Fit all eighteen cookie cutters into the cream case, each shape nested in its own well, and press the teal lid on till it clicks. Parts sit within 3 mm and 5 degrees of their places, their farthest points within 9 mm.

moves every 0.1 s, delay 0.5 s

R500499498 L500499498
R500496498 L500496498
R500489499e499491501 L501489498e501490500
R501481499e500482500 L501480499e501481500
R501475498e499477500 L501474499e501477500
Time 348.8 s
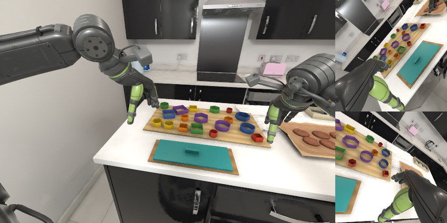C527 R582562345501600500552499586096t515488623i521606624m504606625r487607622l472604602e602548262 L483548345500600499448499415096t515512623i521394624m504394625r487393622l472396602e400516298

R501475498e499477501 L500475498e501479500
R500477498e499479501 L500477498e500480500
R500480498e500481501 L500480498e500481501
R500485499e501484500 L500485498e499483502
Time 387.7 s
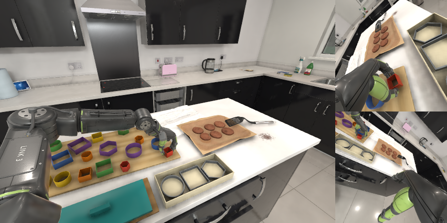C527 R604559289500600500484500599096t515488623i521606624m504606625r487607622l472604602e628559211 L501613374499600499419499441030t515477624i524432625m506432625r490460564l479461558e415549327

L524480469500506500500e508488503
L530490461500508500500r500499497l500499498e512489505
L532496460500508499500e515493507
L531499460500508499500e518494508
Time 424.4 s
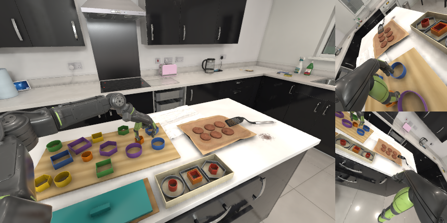C527 R604559289500600500484500599096t515488623i521606624m504606625r487607622l472604602e629559211 L470602389500600500411500455052t515487625i524420625m506420625r490460566l479461559e404551320

hold
hold
hold
hold
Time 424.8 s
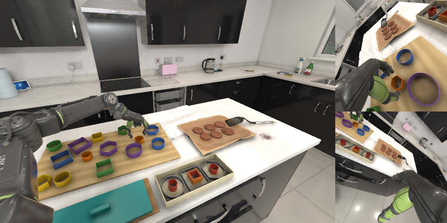C528 R604559289500600500484500599096t515488623i521606624m504606625r487607622l472604602e629559211 L463606396500600500411500455052t515487625i524420625m506420625r490460566l479461559e406552321

hold
L502498498
hold
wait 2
L501503500
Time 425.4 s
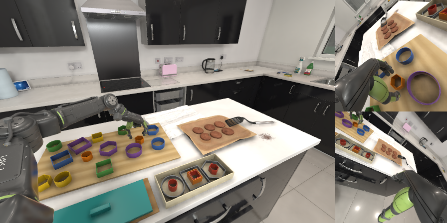C527 R604559289500600500484500599096t515488623i521606624m504606625r487607622l472604602e629559211 L463607396500600500411500455052t515487625i524420625m506420625r490460566l479461559e406552321

L502508501501499500500
L502511500
L501512499t500494500i500506500m500506500
L500508499t500498500i500501500m500501500
L500503499t500493499i499503500m500503499r500499498l500500499
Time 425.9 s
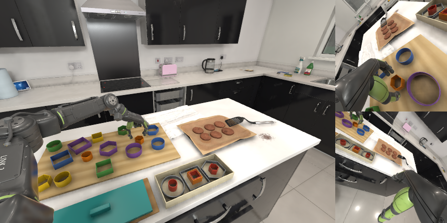C527 R604559289500600500484500599096t515488623i521606624m504606625r487607622l472604602e629559211 L463607396500600500411500455052t515487625i524420625m506420625r490460566l479461559e406552321

L500500498t500495500i500505500m500505500r500499500l501500500
L500499498i500505500m500505500r500500501
Lt500497500i500505500m500504500l500500501
Lt500498500i500501500m500500499
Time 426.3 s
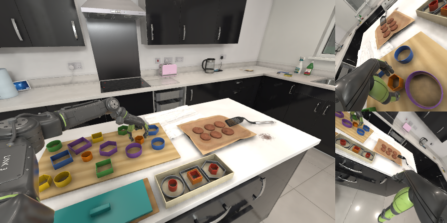C527 R604559289500600500484500599096t515488623i521606624m504606625r487607622l472604602e629559211 L464612396500600501411500454047t515485625i524423625m506422625r490460566l479461559e406554322

Lt501493499i500502500m500502500r500500498l500500499
Lt501491498i500503499m500503499r500500497l501500497
L500495499
L500489499t500491499i499505499m500505499r500500497l501500497
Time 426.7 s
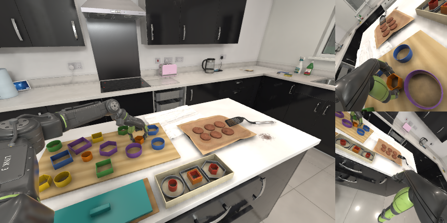C527 R604559289500600500484500599096t515488623i521606624m504606625r487607622l472604602e629559211 L464613396500600501411500454040t515481625i524426626m506426625r490460566l479461559e406554322

L503479497500501500500r500500497e502491501
L508468494500503500500l500500498
L519467488500507500500r500500497l500500498
L534478480500513500500
L545489475500518500500t501491498r500500497l500499498
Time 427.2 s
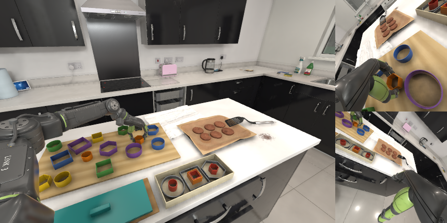C528 R604559289500600500484500599096t515488623i521606624m504606625r487607622l472604602e629559211 L464611396500600501411500454039t515479624i524426625m507426625r490460563l479461557e406554321

L549496473500519500500
L549499473500518500500e521492513
L548499472500519500500r499499498l500499498
L548497472500519500500
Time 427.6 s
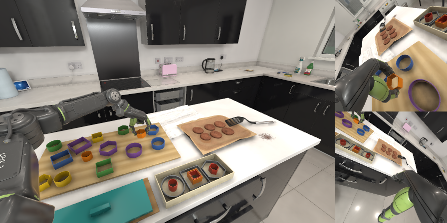C527 R604559289500600500484500599096t515488623i521606624m504606625r487607622l472604602e629559211 L472599392500600501407500464038t515480625i523427625m507426625r491460560l479461554e408549322

L547499472499518500500
L547499473500518499500r500498499l500499499
L548499473500519499500e536496514
L548499473500519500500e540495513
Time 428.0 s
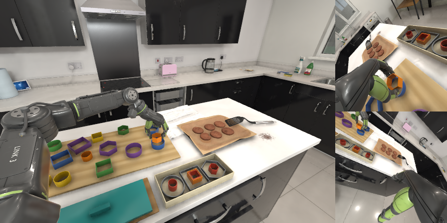C528 R604559289500600500484500599096t515488623i521606624m504606625r487607622l472604602e629559211 L493598380500600501400500492038t515480624i523426625m507426625r490460558l479460552e416547328

L548498473500518500500e541499511
L547500473499518500500e544501509
L546501473500518499500e547503508
L541504476500516499500e544505505
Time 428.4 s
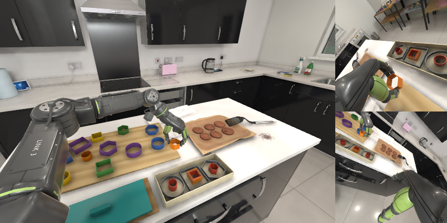C527 R604559289500600500484500599096t515488623i521606624m504606625r487607622l472604602e629559211 L514599369500600500402500521038t515480624i523426625m507426625r490458556l478458551e430546334

L534509480500514500500e539508502
L523511486500510499500e528509501
L510511493500504499500
L502508497
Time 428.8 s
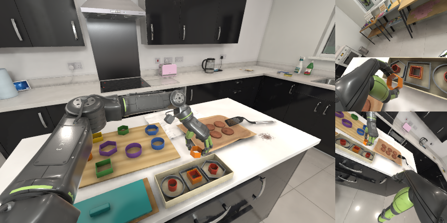C527 R604559289500600500484500599096t515488623i521606624m504606625r487607622l472604602e628559211 L535599357500600500412500547038t515480624i523426625m507426625r490458556l478458551e448546338

L499503499500500500500
hold
hold
hold
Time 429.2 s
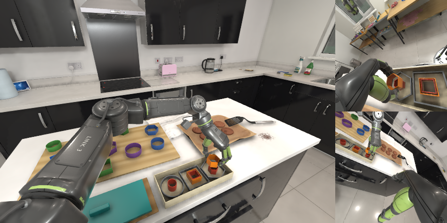C527 R604559289500600500484500599096t515488623i521606624m504606625r487607622l472604602e628559211 L546604351500600500420500560038t515480624i523426625m507426625r490458556l478458551e460549339

hold
L498499500
L497499501
hold
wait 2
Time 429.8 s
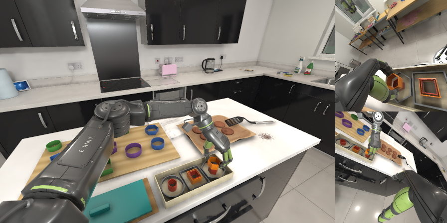C527 R604559289500600500484500599096t515488623i521606624m504606625r487607622l472604602e628559211 L546605351500600500420500560038t515480624i523426625m507426625r490458556l478458551e460549339

L500500500501500499500
L501501500
L501502500502500499500
L501504500
L500507500
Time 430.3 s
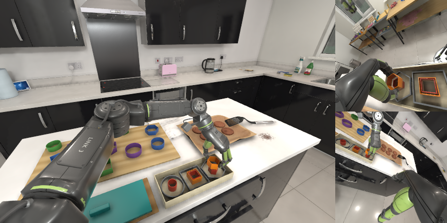C527 R604559289500600500484500599096t515488623i521606624m504606625r487607622l472604602e628559211 L546605351500600500420500560038t515480624i523426625m507426625r490458556l478458551e460549339

L500510500
L499512499
L499512499
L499511499
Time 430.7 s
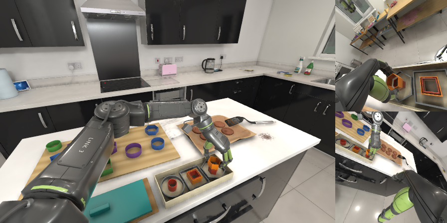C527 R604559289500600500484500599096t515488623i521606624m504606625r487607622l472604602e628559211 L547606352501600502420500560038t515480624i523426625m507426625r490458556l478458551e460550339

L499508499
L499504499
hold
hold
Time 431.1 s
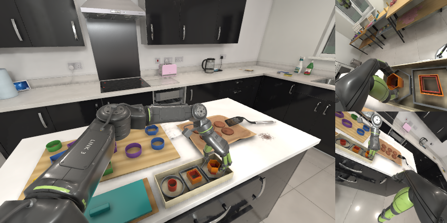C527 R604559289500600500484500599096t515488623i521606624m504606625r487607622l472604602e628559211 L547612352501600502420500560038t515480624i523426625m507426625r490458556l478458551e461553339

Lt500493499i500503500m500504499r500499500
Lt500498500i500501500m500501500r500499500
Lt500501500i500499500m500499500r500501500
Lt500503500i500497500m500497500r500501500
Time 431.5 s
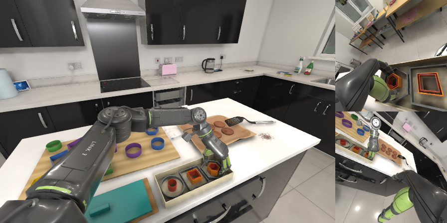C527 R604559289500600500484500599096t515488623i521606624m504606625r487607622l472604602e628559211 L547614352501600502420500560042t515481624i524425625m507425625r490458556l478458551e461554339

Lt500503500i500497500m500497500
hold
Lr500500503l500501503
Lr500501503
L498498500t500504500i500496500m500496500r500501507l501502506
L498493500l500501503
L498485500i500497500e500490499
L493475499500499500500r500500502l500500502
L484468500500497500500t500499500m500501500r500500502
L468474503500494500500t500499500
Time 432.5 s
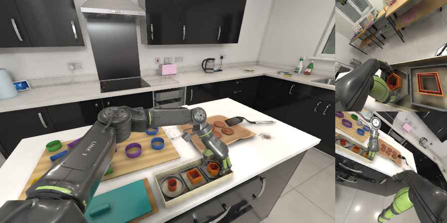C527 R604559289500600500484500599096t515488623i521606624m504606625r487607622l472604602e628559211 L547614352501600502420500560046t515484624i524423625m507423625r490459559l478459553e461554339

L453485505500491500500r500500502l500500502e453491496
L447493506500489500500e447494492
L446497506500488500500l501500501e448498489
L446499506499488500500e451500486
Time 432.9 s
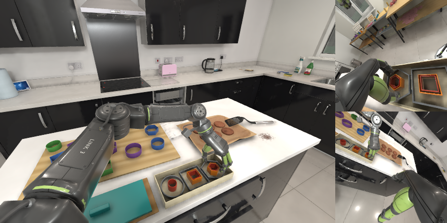C528 R604559289500600500484500599096t515488623i521606624m504606625r487607622l472604602e628559211 L545607352501600502419500559053t515487624i524419625m507419625r490459564l478460557e457549339

L447499506499489500500
L447500505500489501500
L447499505500489501500
L447499505499489501500
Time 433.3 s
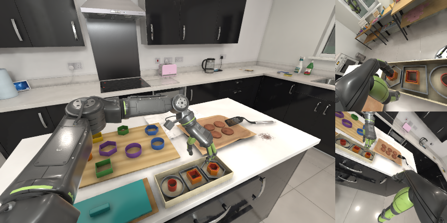C527 R604559289500600500484500599096t515488623i521606624m504606625r487607622l472604602e628559211 L526601354501600503412500547051t515486624i524419625m507420625r490459566l478460559e434546335

L447499505499489501500
L448499505500488500500
L448499505500488500500
L447499505500489501500
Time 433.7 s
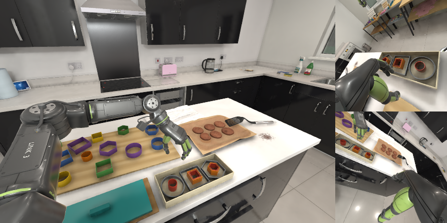C527 R604559289500600500484500599096t515488623i521606624m504606625r487607622l472604602e628559211 L502601357501600502405500530051t515486624i524419625m507420625r490459566l479460559e414549326

L447499505499489501500
L448499505499489500500
L448499504500489500500
L448499504500489501500
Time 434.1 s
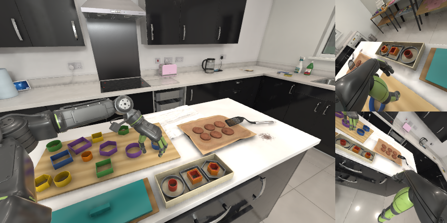C527 R604559289500600500484500599096t515488623i521606624m504606625r487607622l472604602e629559211 L479601360501600502401501513051t515486624i524419625m507420625r490459566l479460559e398554314

L448499504500488501500e489512478
L448499505500488501500e491513481
L448499505499489500500
L449500504499489500500
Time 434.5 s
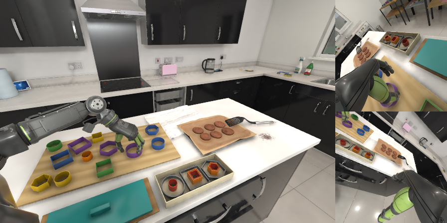C527 R605559289500600500484500599096t515488623i521606624m504606625r487607622l472604602e629559211 L456601363501600501400501496051t515486624i524419625m507420625r490459566l479460559e389559302

L451502503500489500500
L459505503500491501500
L469508502500493501500
L481509501
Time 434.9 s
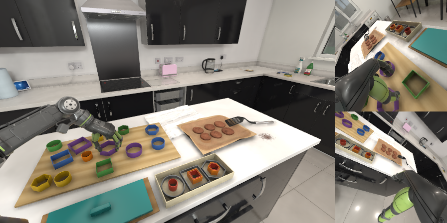C527 R605559289500600500484500599096t515488623i521606624m504606625r487607622l472604602e629559212 L433601365500600501402500478051t515486624i524419625m507420625r490459566l479460559e384564293

L492508500500498501500
L498504499
hold
hold
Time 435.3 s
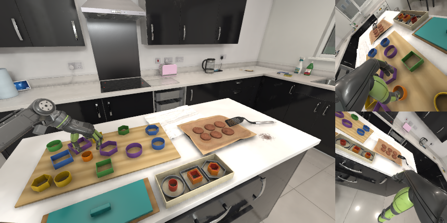C527 R605559289500600500484500599096t515488623i521606624m504606625r487607622l472604602e629559212 L414603368500600500407500464051t515486624i524419625m507420625r490459566l479460559e383565289

L501499499
hold
L501501499
L502505500501500500500
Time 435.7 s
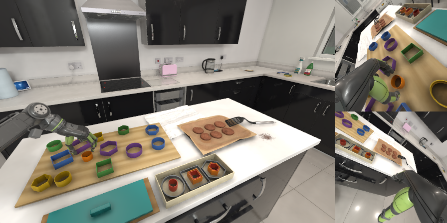C527 R605559289500600500484500599096t515488623i521606624m504606625r487607622l472604602e629559211 L410606368500600500408499461051t515486624i524419625m507420625r490459566l479460559e382566288

L503509500
L502512500e501505500
Re499502501 L501510499t500490500i500511500m500510500e500504499
L501506499t500496500i500502500m500502500r500500499
Lt500497500i500504500m500504500r500501500
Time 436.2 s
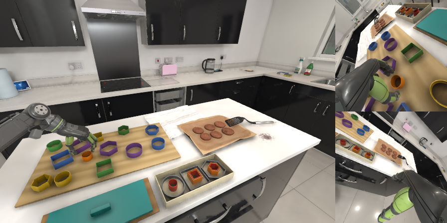C527 R605559289500600500484500599096t515488623i521606624m504606625r487607622l472604602e629559211 L410607368500600500408500461051t515486624i524419625m507420625r490459566l479460559e382566288

L501499499i500502500m500502500
Lt500496499i500505499m500504499r500500499
Lt501491499i499506499m499505499r500500497l500500497
Lt500499500i500501500m500501500r499500500l500501501
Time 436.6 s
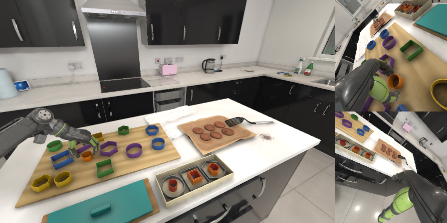C527 R605559289500600500484500599096t515488623i521606624m504606625r487607622l472604602e629560212 L410613368500600500408500461042t515482624i524424626m507425626r490459566l479460559e382567288

Lt500496500i500503500m500502500r499500500l500501500
Lt501492499i500505499m500504499r500499498l500500498
L502498498r500500497l501500497
Lt501491498i499506499m500505499r500500497l501499497
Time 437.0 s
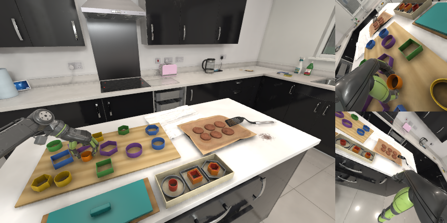C527 R605559289500600500484500599096t515488623i521606624m504606625r487607622l472604602e629560212 L411613369500600500408500461039t515481624i524427625m507427625r490460566l479460559e382566288

L501498498m500504499r500500497l501499498
Ll500499498
Lr500500497l500500498
L500497498
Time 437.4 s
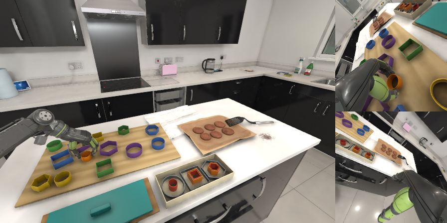C527 R605559289500600500484500599096t515488623i521606624m504606625r487607622l472604602e629560212 L411613369500600500408500461037t515480624i524428625m506428625r490460564l479461557e382566288

L500492498r500499497l500499498
L501485498
L505475498501501500500
L511467495500502500500r500499499l500499499
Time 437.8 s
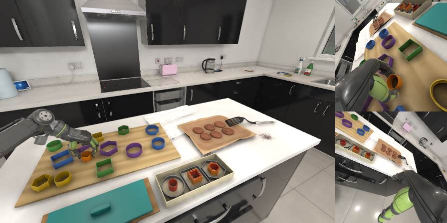C527 R605559289500600500484500599096t515488623i521606624m504606625r487607622l472604602e629560212 L411613368500600500408500461037t515480624i524428625m506429625r490460560l479460554e382567288

L525472489500504500500
L540483484500506500500
L547492482500507500500t500491499r499499499e501502502
L549496481500508500500
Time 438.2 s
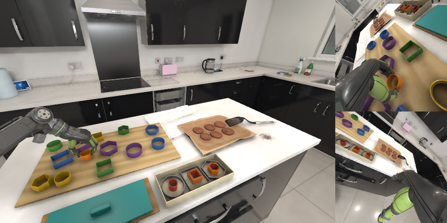C527 R605559289500600500484500599096t515488623i521606624m504606625r487607622l472604602e629560212 L411609368500600501408500461037t515480624i524428625m506429625r490459557l478459552e382566288

L549499481500508500500
L549500481500507499500
L549499481500507499500
L549498481500508500500
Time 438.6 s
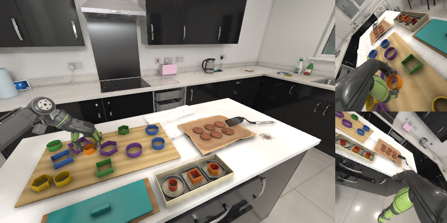C527 R605559289500600500484500599096t515488623i521606624m504606625r487607622l472604602e629560212 L424599364500600501405500468037t515480624i524428625m506429625r490458557l478458551e382566288

L549498481500508500500
L550499481500507499500
L549499481500507499500
L549498481500508499500
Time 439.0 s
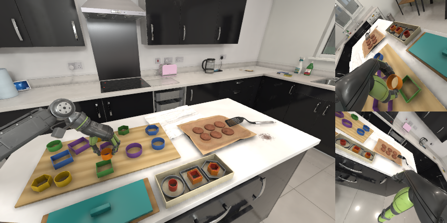C527 R605559289500600500484500599096t515488623i521606624m504606625r487607622l472604602e629560212 L446599355500600501402500479037t514480624i524428625m506429625r489458556l478458551e383564291

L549498481500508499500
L549499481500507500500
L548501481500507500500e527484530
L546502482500507499500
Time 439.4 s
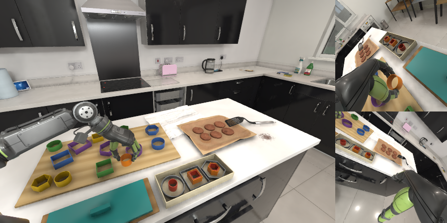C527 R605559289500600500484500599096t515488623i521606624m504606625r487607622l472604602e629560212 L467599347500600501400500490037t514480624i524428625m506429625r489458556l478458551e388559300

L538506485500506499500
L529511488500505499500
L516511493
L506509497
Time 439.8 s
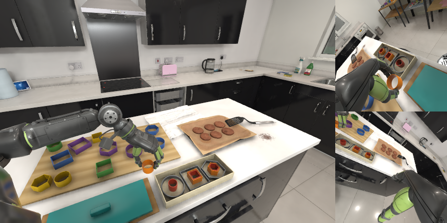C527 R605559289500600500484500599096t515488623i521606624m504606625r487607622l472604602e629560212 L489599339499600500400499502037t514480624i524428625m506429625r489458556l478458551e398553314

L501504498
hold
hold
hold
